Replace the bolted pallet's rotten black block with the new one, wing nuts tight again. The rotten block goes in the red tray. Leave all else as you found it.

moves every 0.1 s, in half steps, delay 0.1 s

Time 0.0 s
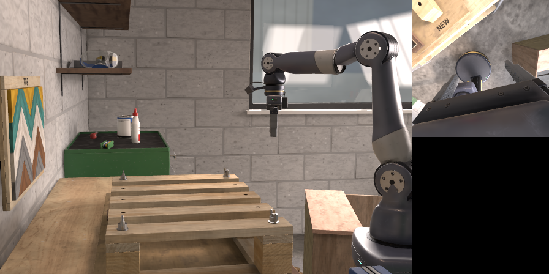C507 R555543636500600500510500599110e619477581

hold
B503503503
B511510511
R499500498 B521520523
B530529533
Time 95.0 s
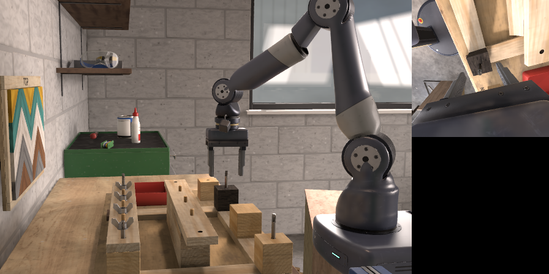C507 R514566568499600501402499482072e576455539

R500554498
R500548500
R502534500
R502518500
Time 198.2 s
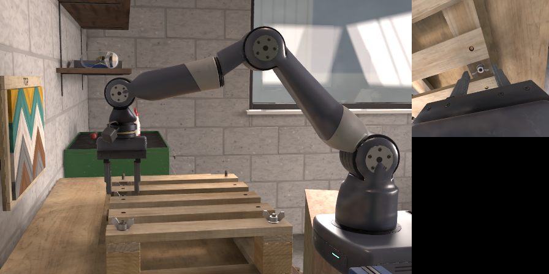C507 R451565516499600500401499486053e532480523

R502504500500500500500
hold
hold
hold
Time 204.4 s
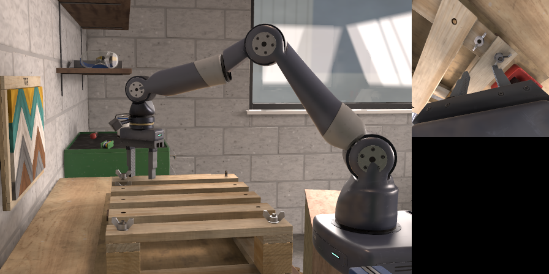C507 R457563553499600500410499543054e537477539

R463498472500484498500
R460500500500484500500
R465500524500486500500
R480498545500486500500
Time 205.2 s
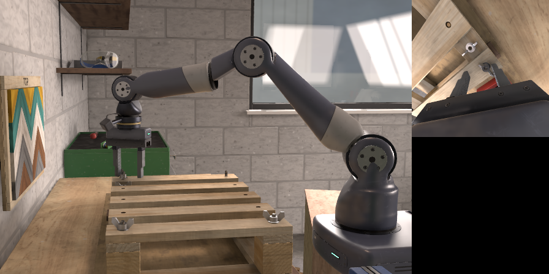C507 R449563558499600500402499522053e531484542

R544498490500486500500
R533498469500486500500
R514498447500486500500
R492500446500484500500
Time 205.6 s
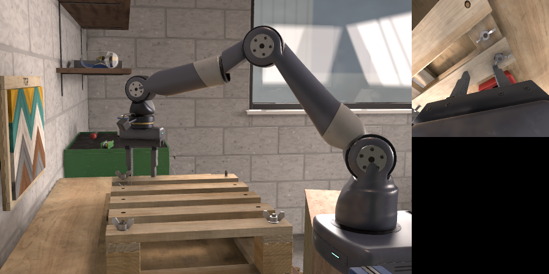C507 R457563557499600500401499512053e536477541

R474498461500484500500
R463498488500486500500
R458498510500486500500
R465500534500486500500
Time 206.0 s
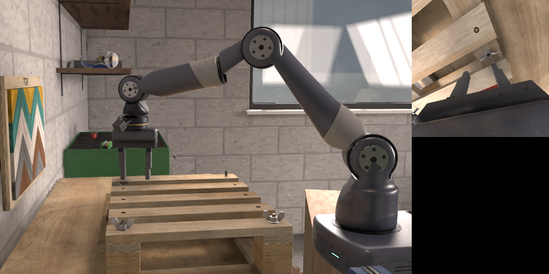C507 R453563550499600501400499501053e533480538

R480500557500486500500
R503498564500486502500
R524498553500486502500
R539496528500486500500
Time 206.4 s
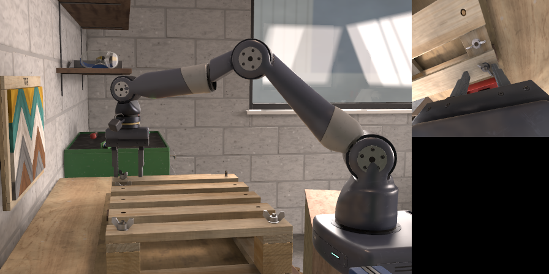C507 R448563559500600500401500490053e529485542

R544498504500486500500
R539500482500486500500
R530498455500486500500
R510498446500484500500
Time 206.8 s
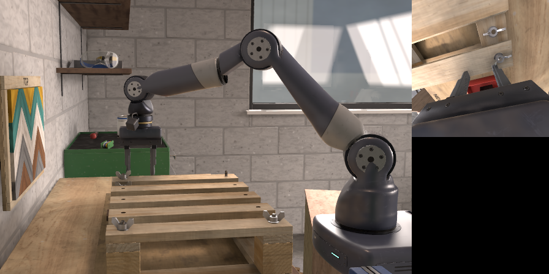C507 R456563561499600500402499479054e535479543

R488498454500484500500
R469498475500486500500
R458500496500486500500
R457500520500486500500
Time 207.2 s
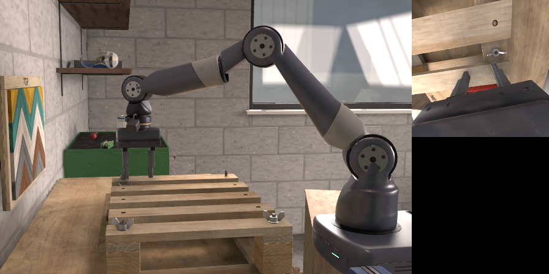C507 R454563552499600501405499469053e534479539

R464498548500486500500
R482498559500486500500
R506498556500486502500
R528498539500486502500
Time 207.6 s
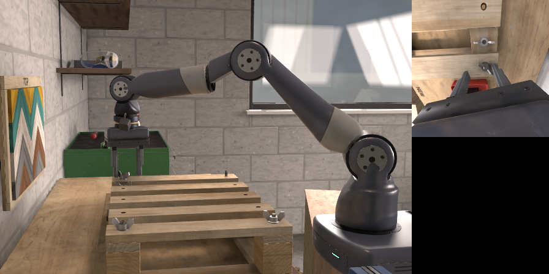C507 R447563561500600500410500457054e529486544

R541498520500486500500
R544498494500486500500
R543498466500486500500
R528498451500484500500
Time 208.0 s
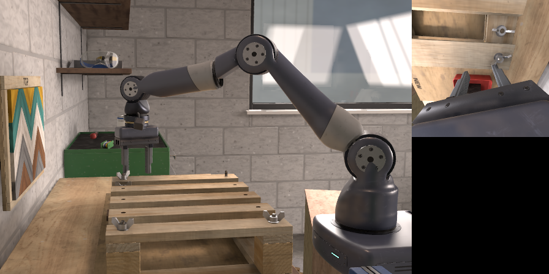C507 R453563564499600500414499449054e533481545

R502498452500484500500
R479500467500486500500
R461500482500486500500
R462500492500488500500
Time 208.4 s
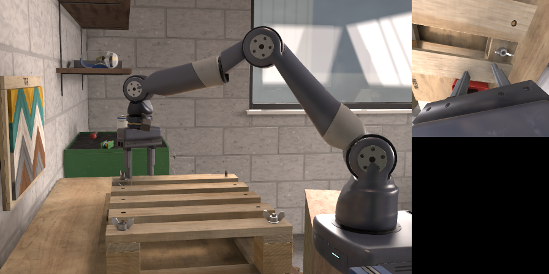C507 R454563556499600501420499440053e535479540

R468502493
R476504499500504500500
R476504507500518500500
R482502511500520500500
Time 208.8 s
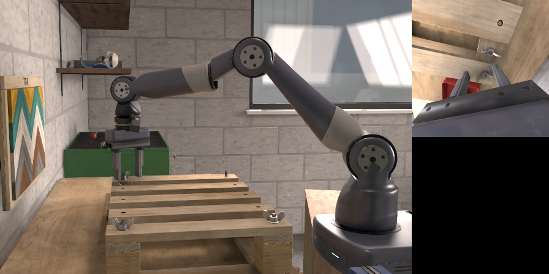C507 R447563554499600501423500437053e529485540

R494500506
hold
R502498500
hold
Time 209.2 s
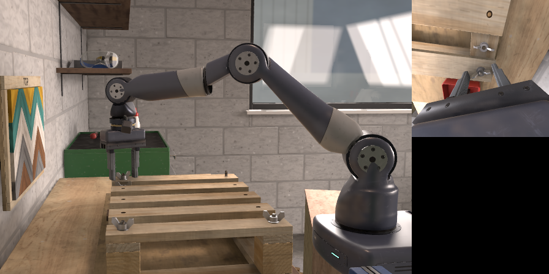C507 R445564555500600501417500444053e527488541

R502498500500500502475
R502498500
hold
hold
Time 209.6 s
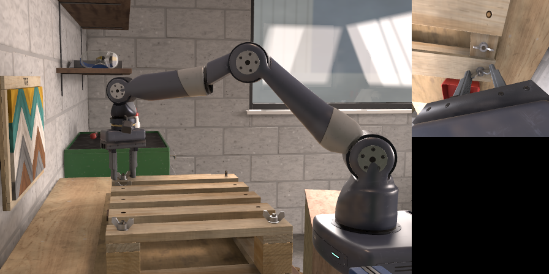C507 R445564555499600501417499444041e527488541

hold
hold
R502498502500522500500
R502498502500560500500
R502498502500586500500
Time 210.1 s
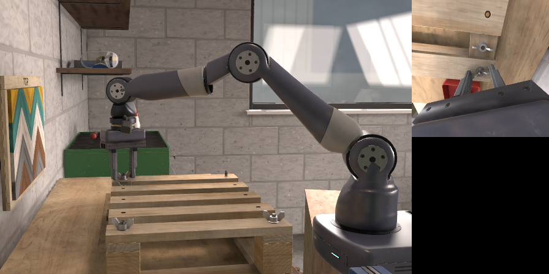C507 R445564555499600501414499449040e527488541

R502498502498594500500
R504498502498596500500
R504498502500598500500
R504498502500576500500
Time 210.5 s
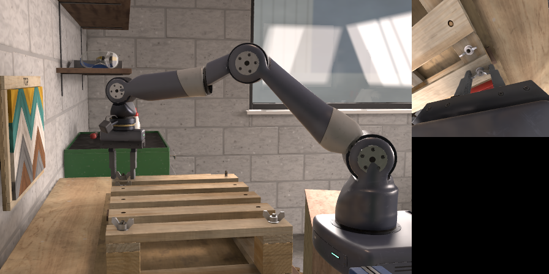C507 R444564555499600500402499521040e527488541

R504498500500538500500
R502498500500512500500
hold
hold
